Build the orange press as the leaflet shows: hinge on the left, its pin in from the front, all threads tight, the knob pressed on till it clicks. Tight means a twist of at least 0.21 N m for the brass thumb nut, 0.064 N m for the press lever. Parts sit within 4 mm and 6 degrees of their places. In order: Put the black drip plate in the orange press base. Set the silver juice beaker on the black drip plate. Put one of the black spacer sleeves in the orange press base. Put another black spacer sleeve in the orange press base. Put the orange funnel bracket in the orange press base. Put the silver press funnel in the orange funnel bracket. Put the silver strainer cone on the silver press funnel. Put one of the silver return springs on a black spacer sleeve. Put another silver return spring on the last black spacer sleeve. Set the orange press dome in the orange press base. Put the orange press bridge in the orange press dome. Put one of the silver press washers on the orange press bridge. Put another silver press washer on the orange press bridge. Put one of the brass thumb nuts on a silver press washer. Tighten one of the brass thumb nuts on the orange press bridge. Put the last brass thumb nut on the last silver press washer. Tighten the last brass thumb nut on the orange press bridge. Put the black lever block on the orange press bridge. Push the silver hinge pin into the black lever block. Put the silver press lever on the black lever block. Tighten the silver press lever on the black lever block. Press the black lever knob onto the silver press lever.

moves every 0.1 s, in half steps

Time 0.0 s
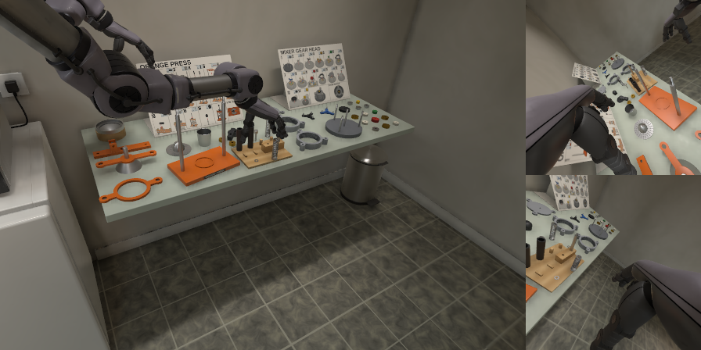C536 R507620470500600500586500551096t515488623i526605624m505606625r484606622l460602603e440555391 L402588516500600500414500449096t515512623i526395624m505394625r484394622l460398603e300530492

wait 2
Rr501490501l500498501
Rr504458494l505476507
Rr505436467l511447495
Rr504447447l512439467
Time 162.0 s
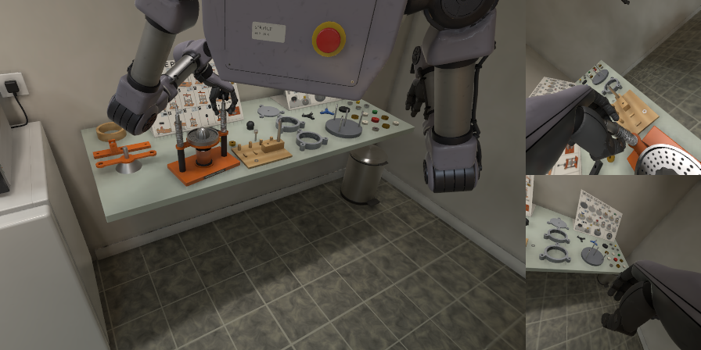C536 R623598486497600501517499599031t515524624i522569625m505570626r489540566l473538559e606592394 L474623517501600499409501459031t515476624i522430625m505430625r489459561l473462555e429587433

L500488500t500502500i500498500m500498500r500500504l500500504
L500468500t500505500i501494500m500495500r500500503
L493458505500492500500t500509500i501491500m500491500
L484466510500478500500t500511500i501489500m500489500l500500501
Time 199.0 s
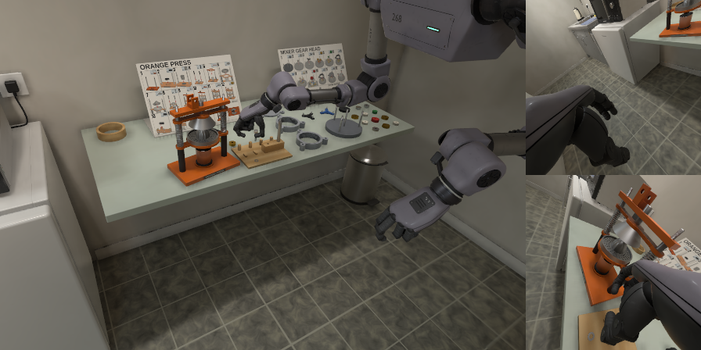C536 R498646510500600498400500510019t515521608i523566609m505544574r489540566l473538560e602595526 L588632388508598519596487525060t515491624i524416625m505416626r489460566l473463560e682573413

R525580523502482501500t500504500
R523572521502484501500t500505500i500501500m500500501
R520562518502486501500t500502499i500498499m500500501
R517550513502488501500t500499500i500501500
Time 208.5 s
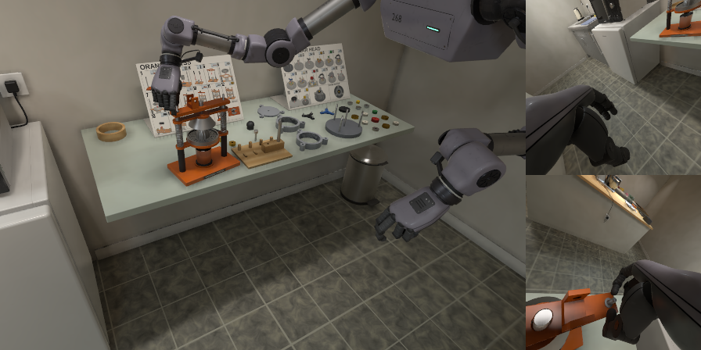C536 R439613488498600503496503400013t515527608i523565609m505544572r489540564l473538557e517567515 L588632388508598519596488525060t515491624i524416625m505416626r489460566l473463560e682573414

R499480502500504500500t500499500i500502500m500500502r500500502
R498460506498510499500
R497458518498520499500
R495470534499532498500
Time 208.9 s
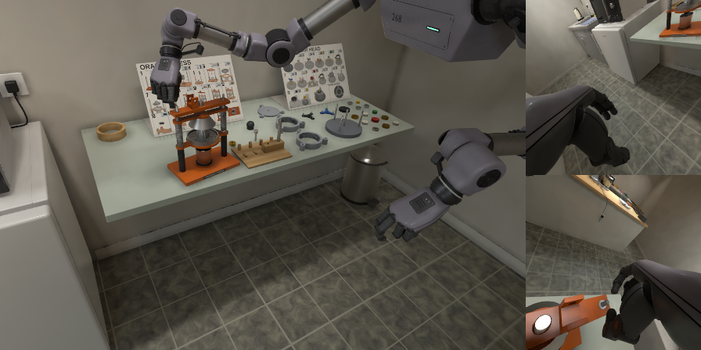C536 R438607489498600502491502400014t515526608i523567609m505544574r489540566l473537559e518568518 L588632388508598519596488525060t515491624i524416625m505416626r489460566l473463560e682573414

R501486550499544498500
R509498560498548499500
R518512571498550501500
R527522578499550502500
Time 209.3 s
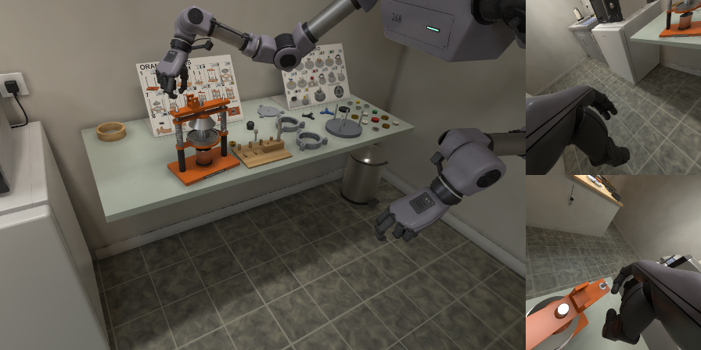C536 R439605500499600502459502409014t515526608i523567609m505544574r489540566l473537559e527574531 L588632388508598520596487525060t515491624i524416625m505416626r489460566l473463560e682573413

R537530578499548502500
R546536577500548500500
R555544573500546500500
R559548566501544498500
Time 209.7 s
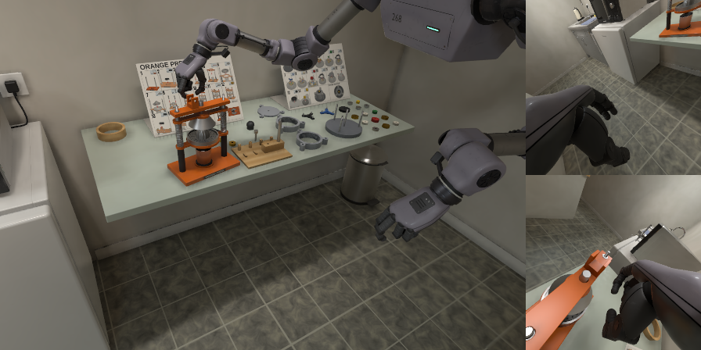C536 R448611517500600502429501429014t515526608i523567609m505544574r489540566l473537559e544579550 L588632388508598520596487525060t515491624i524416625m505416626r489460566l473463560e683573413

R566550561499544498500
R567550558499544498500
R572554557501542496500
R574556555501542496500
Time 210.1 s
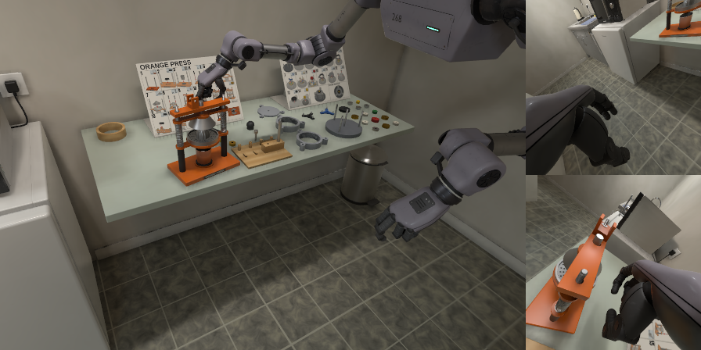C536 R462622530502600502410503456014t515526608i523567609m505544574r489540566l473537559e562578565 L588632388508598520596487525060t515491624i524416625m505416626r489460566l473463560e683573413

R577556554499542496500
R578556550499542498500
R579554546499542498500
R583554545499542498500
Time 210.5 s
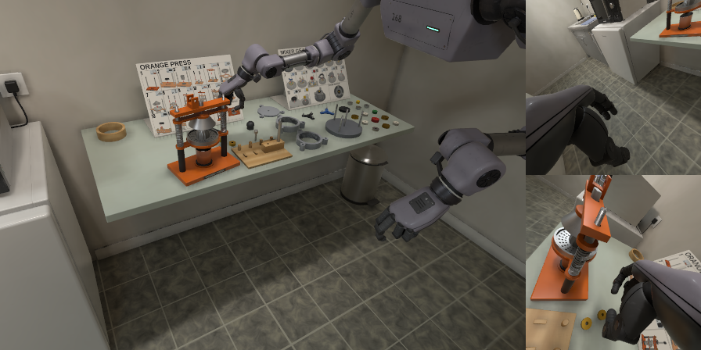C536 R481635543505600500401505490014t515526608i523567609m505544574r489540566l473537559e579575573 L588632388508598520596487525060t515491624i524416625m505416626r489460566l473463560e682573413

R583552545498542499500
R586554544498544501500
R587554540499544502500
R585552538499542502500
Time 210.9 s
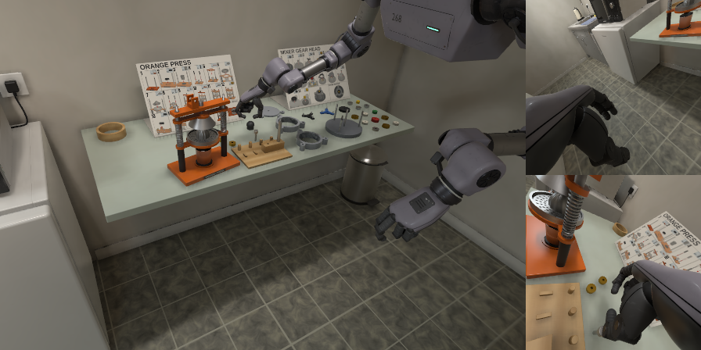C536 R499647552504600498402504522014t515526608i523567609m505544574r489540566l473537559e595573574 L588632388508598519596487525060t515491624i524416625m505416626r489460566l473463560e682573413

R584552533499542502500
R583552529501544502500
R580552520501546502500
R577550513503544503500
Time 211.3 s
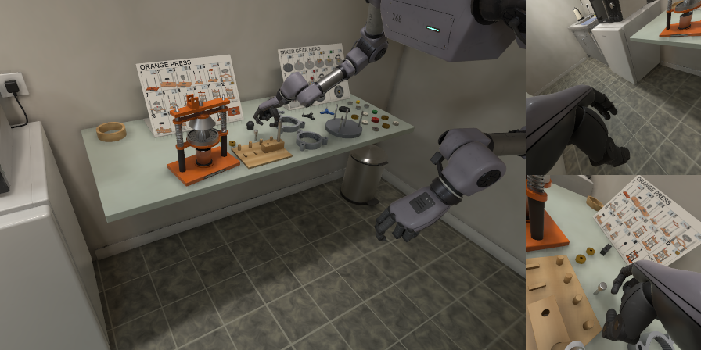C536 R517658558501600497414503552014t515526608i523567609m505544574r489540566l473537559e609574568 L588632388508598519596487525060t515491624i524416625m505416626r489460566l473463560e682573414

R572548503504542501500
R560542491504536501500
R545536485502530501500
R536530483502526501500
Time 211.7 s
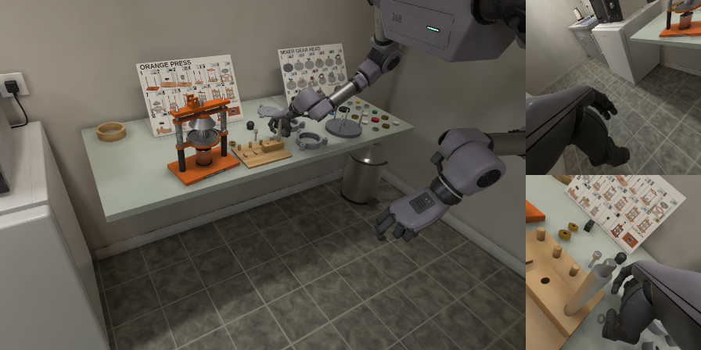C536 R529666558499600499430500571014t515526608i523567609m505544574r489540566l473537559e618579555 L588632388508598519596488525060t515491624i524416625m505416626r489460566l473463560e682573414

R522518487502516499500
hold
hold
hold
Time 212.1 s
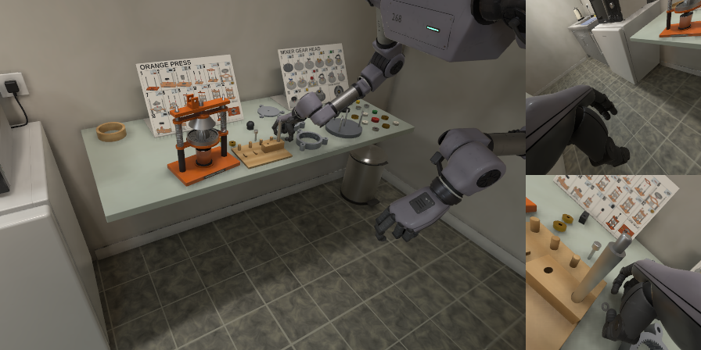C536 R533669556500600500437500578014t515526608i523567609m505544574r489540566l473537559e619581551 L588632388508598519596488525060t515491624i524416625m505416626r489460566l473463560e682573414

R502514501
R501528502
R501528502
R502520501
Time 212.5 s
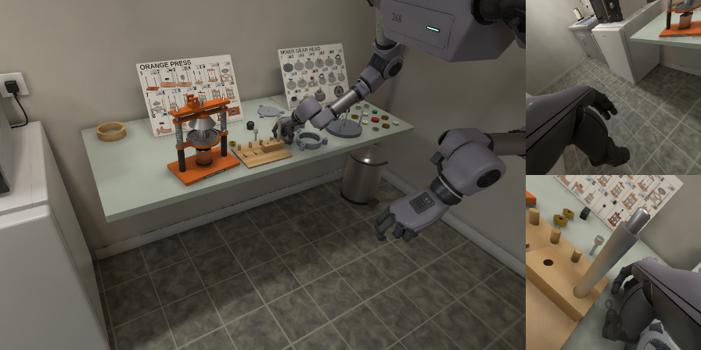C536 R533673556500600500437500578014t515526608i523567609m505544574r489540566l473537559e617583549 L588632388508598519596488525060t515491624i524416625m505416626r489460566l473463560e682573414

R502512501
hold
hold
Rt500502500i500499500
Rt500505500i499496500
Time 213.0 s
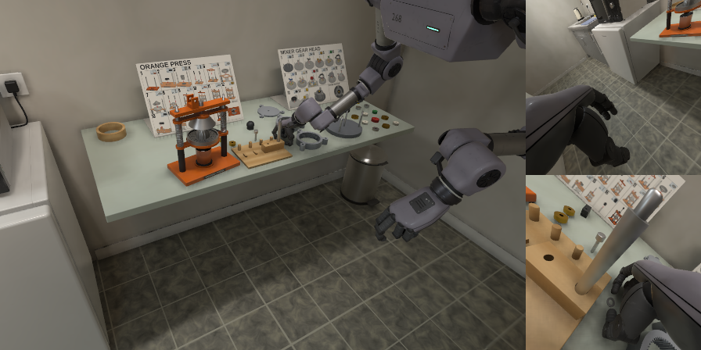C536 R533675556500600500437500578014t515527608i523566609m505544574r489540566l473537559e617583549 L588632388508598519596487525060t515491624i524416625m505416626r489460566l473463560e682573414

hold
Ri499496500
Ri499496500
Rt500501500i499496500
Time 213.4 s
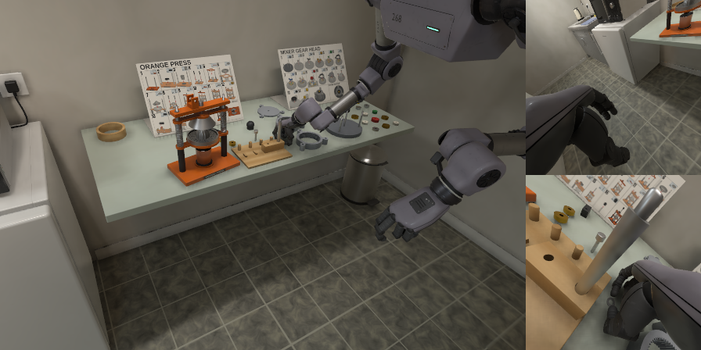C536 R533675556500600500437500578007t515531608i522562609m505544574r489540566l473537559e617583549 L588632388508598519596488525060t515491624i524416625m505416626r489460566l473463560e682573414

Rt500502500i499496500
Rt500503500i499496500
Rt500503500i499496500
Rt500501501i500498501
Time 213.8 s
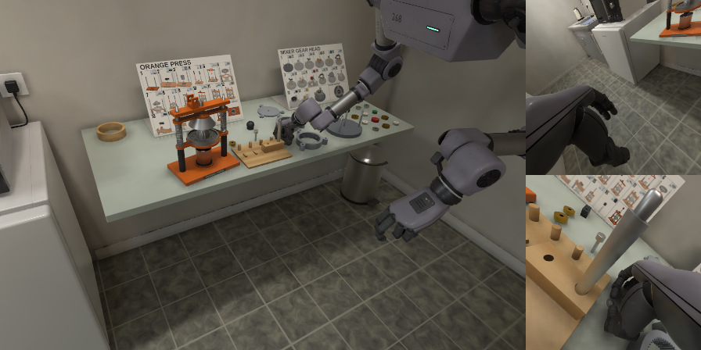C536 R533675556500600500437500578003t515532608i522557610m505544574r489540566l473537559e617583549 L588632388508598519596488525060t515491624i524416625m505416626r489460566l473463560e682573414

Rt501501499i500498499
Rt501503498i500497497m500500497r500500497l500500498
hold
Rt501505498i500495498m500500497r500500497l500500497
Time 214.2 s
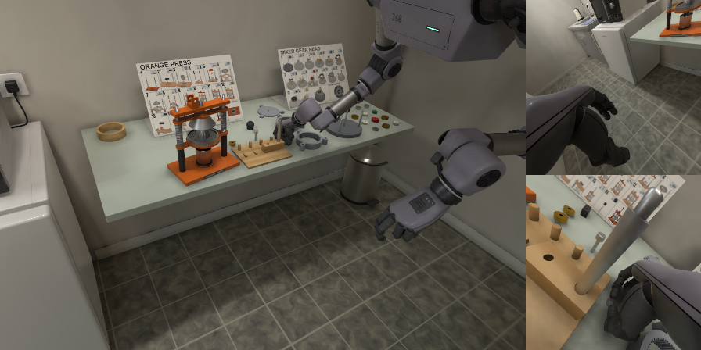C536 R533675556500600500437500578003t516532608i522557609m505544571r489540563l473537557e617583549 L588632388508598519596488525060t515491624i524416625m505416626r489460566l473463560e682573414

Rt500505499m500500497r500500497
hold
Rm500500497r500500497l500500498
R500500500
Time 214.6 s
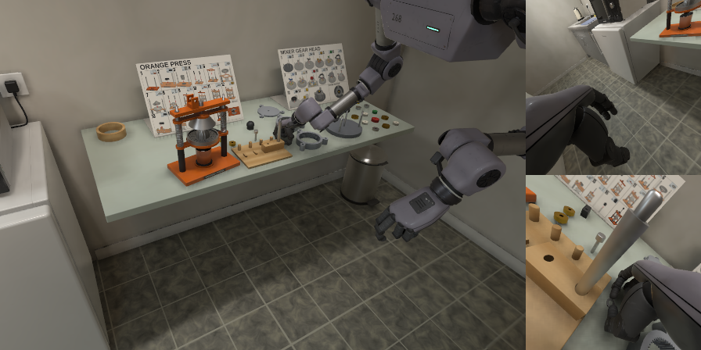C536 R533675556500600500437500578003t515532608i522557610m505544568r489540560l473537555e617583549 L588632388508598519596488525060t515491624i524416625m505416626r489460566l473463560e682573414

R500492500m500500497r500501498l500500498
R500480500
R498466501500496500500
R491452504498488499500m500501498r500501499l500501499
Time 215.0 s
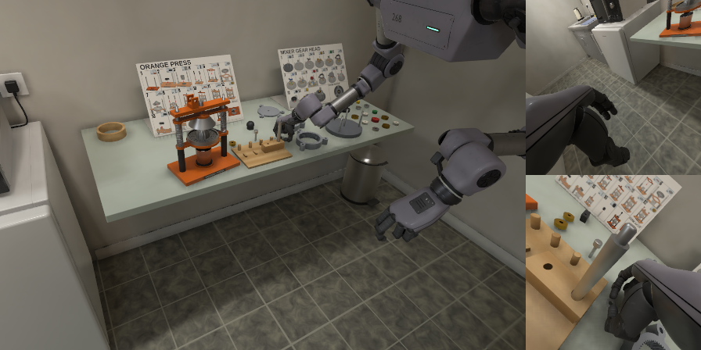C536 R533669556500600500436500576003t515532609i522557610m505544566r488541558l473537554e618581551 L588632388508598519596488525060t515491624i524416625m505416626r489460566l473463560e682573414

R478430506498478501500
R463410507498468501500
R450404501498464499500
R440408492500464500500t502505498l500501499
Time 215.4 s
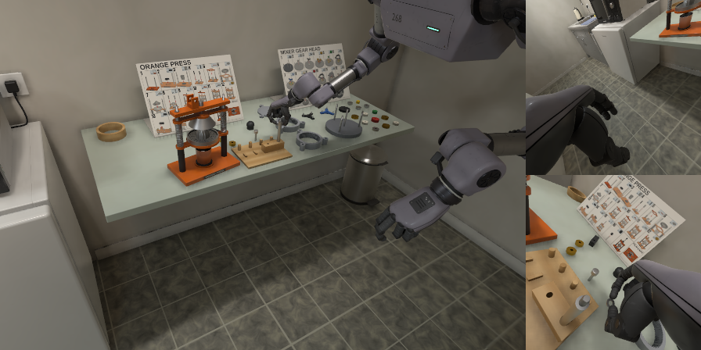C536 R524651557500600498420501559004t515532609i522557610m505545564r488542558l473538553e617572566 L588632388508598520596487525060t515491624i524416625m505416626r489460566l473463560e683573413

R432414477500466500500
R432422467500468500500
R429424458500468500500
R428426453502470501500
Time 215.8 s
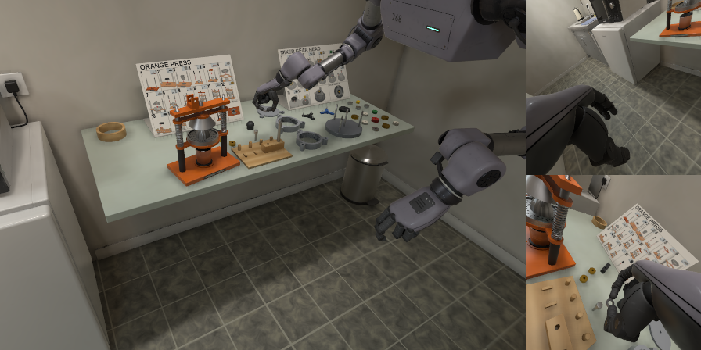C536 R509634549500600499408501538004t516532609i522557610m505545564r488542558l472539552e604565578 L588632388508598519596487525060t515491624i524416625m505416626r489460566l473463560e683573413

R427428449502470501500
R431430448502472501500
R431430450501472502500
R429430448501470502500
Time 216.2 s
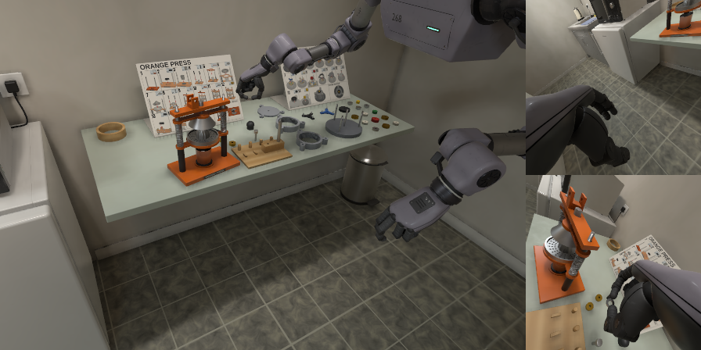C536 R494619538499600500402499518004t516532609i522557610m505545564r488542558l472539552e590568579 L588632388508598519596488525060t515491624i524416625m505416626r489460566l473463560e682573414

R429434448500470500500
R430436444500470500500
R431446442499466502500
R436460439499464502500
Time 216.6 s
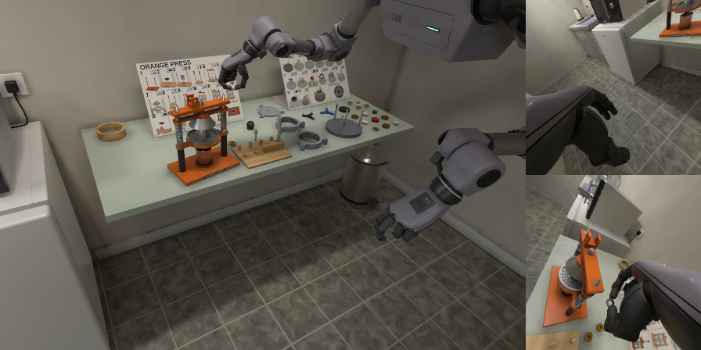C536 R481607528499600500400499497004t516532609i522557610m505545564r488542558l472539552e575576571 L588632388508598519596488525060t515491624i524416625m505416626r489460566l473463560e682573414

R448486447500468500500
R466508456501474498500
R485512473501484498500
hold
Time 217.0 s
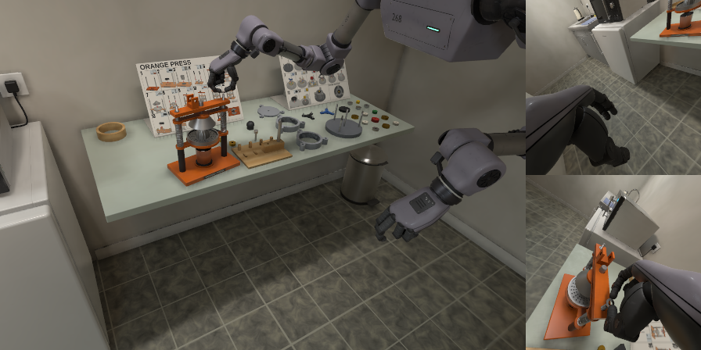C536 R473606518500600500403500477004t516532609i522557610m505545564r488542558l472539552e567584557 L588632388508598519596488525060t515491624i524416625m505416626r489460566l473463560e682573414

hold
hold
R500502500501500498500
R500506500503500497500
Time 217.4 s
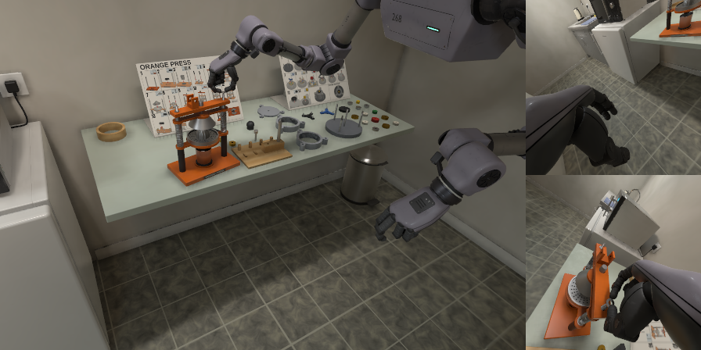C536 R473607518501600501403501477004t516532609i522557610m505545564r488542558l472539552e567584557 L588632388508598519596488525060t515491624i524416625m505416626r489460566l473463560e682573414

R500508500503500495500
R500508500
R498506501502500499500
R499506502
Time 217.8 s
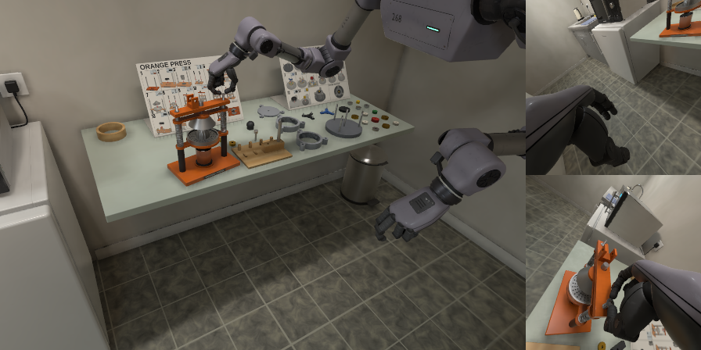C536 R473608518503600503403503477004t516532609i522557610m505545564r488542558l472539552e566586554 L588632388508598519596487525060t515491624i524416625m505416626r489460566l473463560e682573414

R500508500
R500510500
R500512500
R500514500
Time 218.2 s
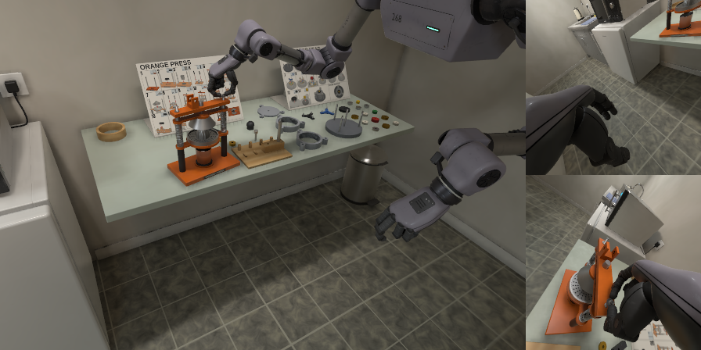C536 R473610518503600503403503477004t516532609i522557610m505545564r488542558l472539552e567586553 L588632388508598519596488525060t515491624i524416625m505416626r489460566l473463560e682573414

R500516500
R500516500
Rt500506497i500496498
hold
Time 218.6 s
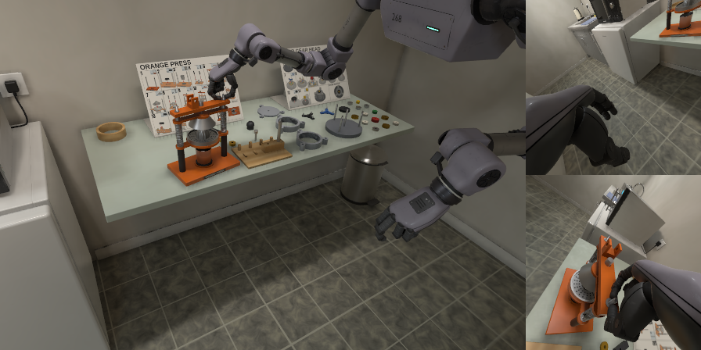C536 R473613518503600503403503477003t515533608i522556609m505545564r488542558l472539552e568587552 L588632388508598519596488525060t515491624i524416625m505416626r489460566l473463560e682573414

hold
Rt501502499i500498499
R500502500500502500500t501500500i500499500
Rt501499500i500501500
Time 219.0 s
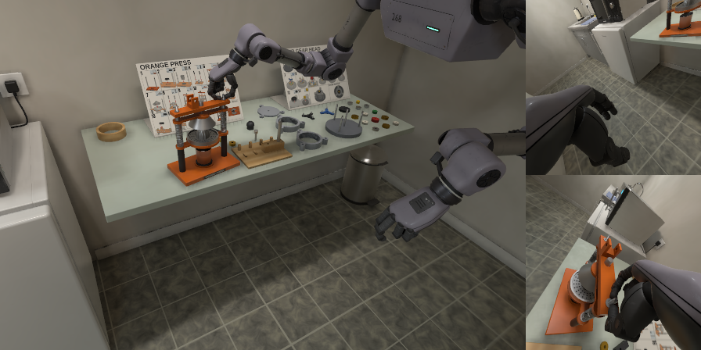C536 R473613518503600503402503478003t515533608i522556609m505545564r488542558l472539552e568587552 L588632388508598519596488525060t515491624i524416625m505416626r489460566l473463560e682573414

Rt501498500
Ri500502500
R500500500t500498500i500503500
Rt500495500i501507500m500500501
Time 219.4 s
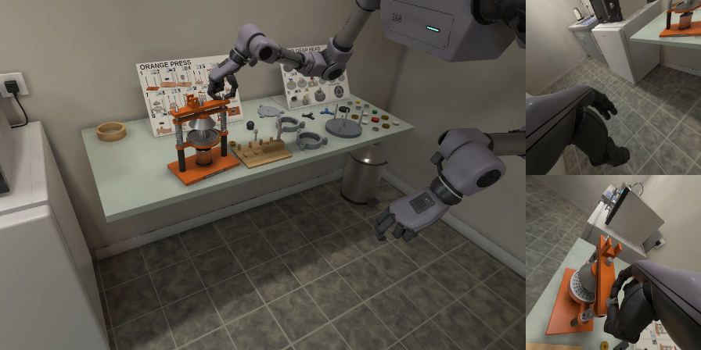C536 R473613518503600503402503478006t515531608i522558609m505545564r488542558l472539552e568587552 L588632388508598519596488525060t515491624i524416625m505416626r489460566l473463560e682573414

Rt500493501i501511501m500499505r500499504l500499503
Rt500496501i501511501m500500506r500499505l500499505
Rt500499500i501508501m500500506r500498506l500498505
R497484505t500501500m500500505r500499505l500499504
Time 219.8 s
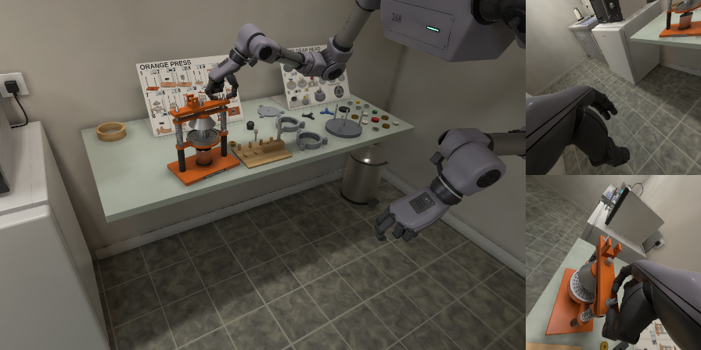C536 R473613518503600503402503478016t516526609i523569609m505544571r489540563l473538557e568587552 L588632388508598519596488525060t515491624i524416625m505416626r489460566l473463560e682573414

R494466513500498500500t500502499i500501500m500499504l500500503
R486486536502492501500t500505499i499494499m500499501r500500501l500500501
R483526562502488501500t500501500i500499500m500500502r500500501l500500501
R488532553500490500500t500499500i500497500m500500501
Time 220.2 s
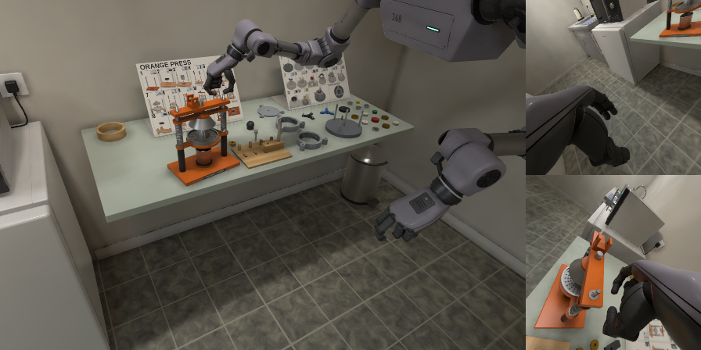C536 R470613528502600504404504472011t516529608i523567609m505543574r489540566l473538559e565580564 L588632388508598520596488525060t515491624i524416625m505416626r489460566l473463560e683573413

R495516526t500499500i500499500m500500501
Rt501504498i500495498m500500497r500501498l500500498
Rt500498500i500500501m500500501r500501500l500500501
Rt500498501i500500501m500500501l500500501
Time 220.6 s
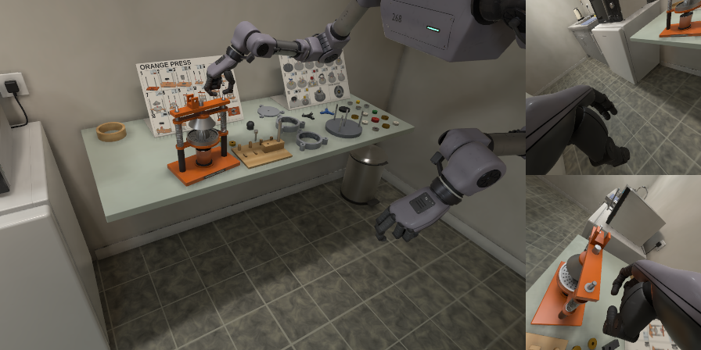C536 R470614529502600504404503471009t516530607i522564608m505544573r489540565l473537558e566577568 L588632388508598519596487525060t515491624i524416625m505416626r489460566l473463560e683573413

Rt499495504i500504505m500500504r500500501
Rt499490511i501514513m500500516
Rt499476516i502529516m500518538
Rt500466512i503533510m500551547
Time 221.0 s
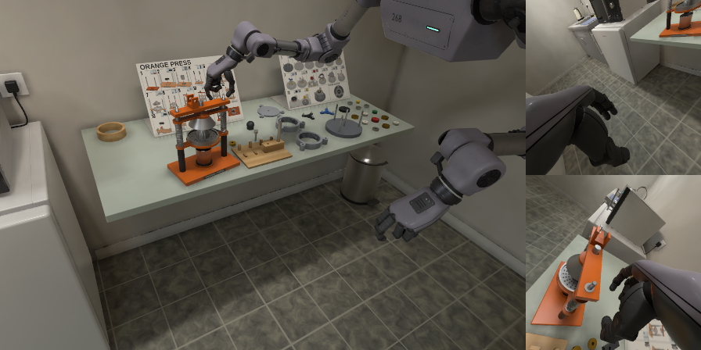C536 R470614529502600504404503471041t514512622i524587626m505549602r489541566l473537560e566577568 L588632388508598519596488525060t515491624i524416625m505416626r489460566l473463560e682573414

Rt501472505i502526502m500556535
Rt501483499m500542513
Rt500493498m500520500
Rm500510499
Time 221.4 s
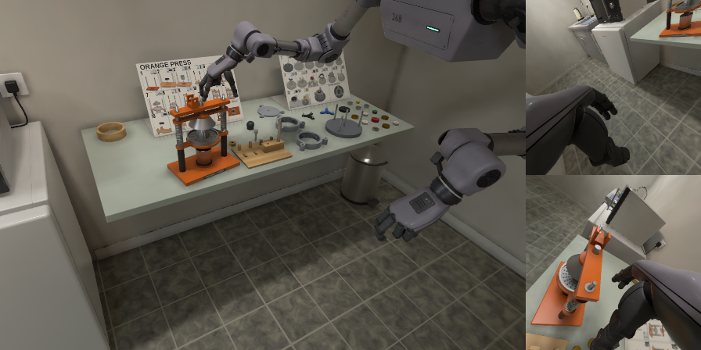C536 R470614529502600503404503471096t515489623i526605625m505600626r489541566l473538560e566577568 L588632388508598519596488525060t515491624i524416625m505416626r489460566l473463560e682573414

hold
hold
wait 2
R499504502t500502501i500499500
R502522507500496500500t500509502i500496501m500496500
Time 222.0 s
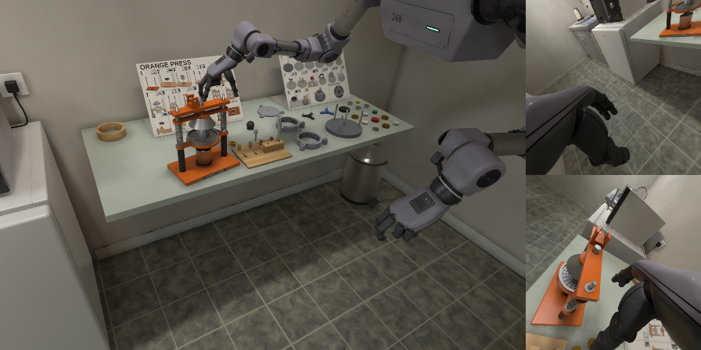C536 R470614529502600504404503471096t515488623i526604625m505606626r489541566l473538560e566577568 L588632388508598519596488525060t515491624i524416625m505416626r489460566l473463560e682573414

R507542512500494500500t500513502i499493501m500493500
R512560518498492501500t500514501i499493500m500490500
R513570522498490501500t500511500i500495499m500489500
R516576525498488499500t500509500i500498498m500489500
